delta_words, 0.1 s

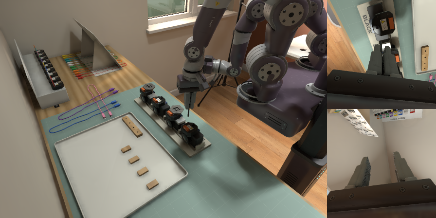R 129 465 970, -95 1 31, -31 1 -95, 50. L 99 479 635, 0 100 -1, -99 0 -16, 8. Base. Camera 657, 0 62 79, 100 0 0

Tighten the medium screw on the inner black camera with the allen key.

R right 0 L left 14 away 22 ccw 27 close 8 B500500500
